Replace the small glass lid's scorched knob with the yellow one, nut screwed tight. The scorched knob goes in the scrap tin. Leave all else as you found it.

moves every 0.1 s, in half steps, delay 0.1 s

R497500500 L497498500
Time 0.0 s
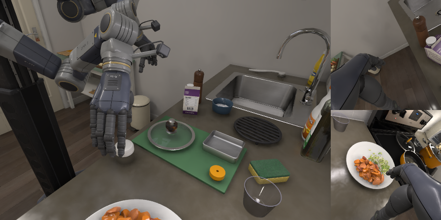C531 R476565332500600500498500400096t515488623i521606624m504606625r487607622l472604602e421555397 L482560442501600497457498410096t515512623i521394624m504394625r487393622l472396602e469485491

hold
Li501500500r500511501l500502501
Li502500500m501500500r500542494l502524507
Li502500500m502500500r502563467l506554496
Lm502500500r503551448l507561468
Ll505539455
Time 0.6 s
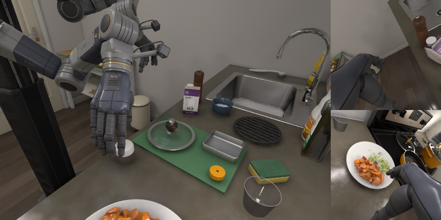C531 R476565332500600500498500400096t515488623i521606624m504606625r487607622l472604602e421555397 L482560442501600497458498410096t515512623i523395624m505394625r488437614l474423609e469485491

Ll501511465
Ll500499484
Lr500499495l500499494
Ll501500497
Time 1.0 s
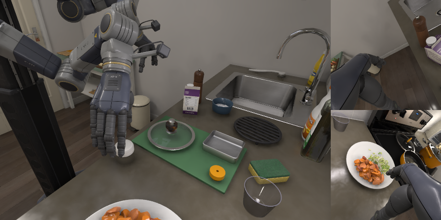C531 R476565332500600500498500400096t515488623i521606624m504606625r487607622l472604602e421555397 L482560442501600497458498409096t515512623i523394624m506394625r490461571l478461563e469485491

Ri501500500r500489501l500498501
Ri502500500m501500500r500458494l502476507
Ri502500500m502500500r502437467l506446496
Rm502500500r503449447l507439468
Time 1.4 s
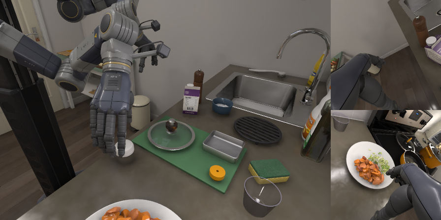C531 R476565332500600500498500400096t515488623i522605624m504606625r487590622l472598605e421555397 L482560442501600497457498410096t515512623i523394624m506394625r490460567l479461560e469485491

Rr502477457l505461455
Rl501488464
Rr500500496l500500486
Rr500500498l500502495
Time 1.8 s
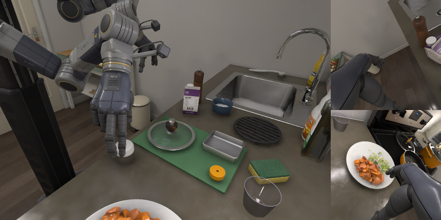C531 R476565332500600500498500400096t515488623i523606624m506606625r490540571l478538564e421555397 L482560442501600497457498410096t515512623i523394624m506394625r490460566l479461560e469485491

R497496498r500500498l500501497
R501492496500500497500r500500498
R505484494499502492500r500500498l501500498e504502488
R510474490496502485500r500500498l501500499e504504481
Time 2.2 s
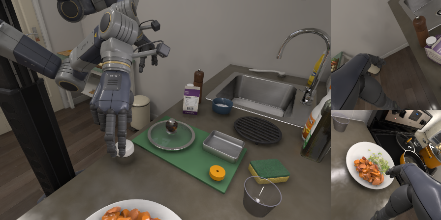C531 R477564332502600500497500400096t515488623i523606624m506606625r490540569l478539560e422555396 L482560442501600497457498410096t515512623i523394624m506394625r490460566l479461560e469485491

R512464487495502479500e503504475
R516454485496500475500r500500499e505504469
R519446484494500471500r500501499e507506463
R521436485494498468500e505508459
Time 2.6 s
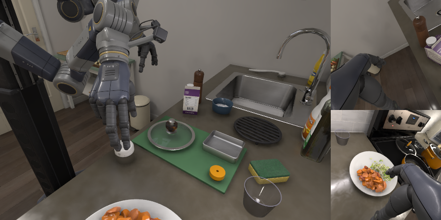C531 R481556329518598497496497400096t515488623i523606624m506606625r490540567l479539559e422556390 L482560442501600497458498409096t515512623i523394624m506394625r490460566l479461560e469485491

R522430491492496467500e503506452
R523426499492494464500e501508448
R523426509493490462500e498510446
R521428518492486464500e496510442
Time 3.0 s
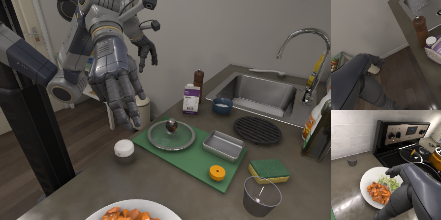C531 R487542327539592492498493400096t515488623i523606624m506606625r490540566l479539559e423558382 L482560442501600497458498409096t515512623i523394624m506394625r490460566l479461560e469485491

R517432530492482467500e491510438
R514440542494478468500e486510438
R511452556496474472500e484508438
R507466565497472478500e481508439
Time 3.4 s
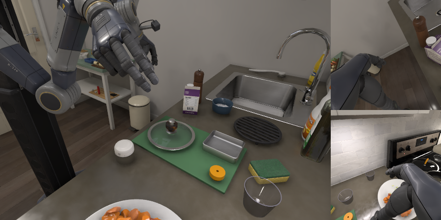C531 R493526335564577495510486402096t515488623i523606624m506606625r490540566l479539559e420560366 L482560442501600497457498410096t515512623i523394624m506394625r490460566l479461560e469485491

R501482573496468485500e478508442
R495498581498466489500e474506444
R487512585502466494500e472506447
R480526585503466500500e472504450
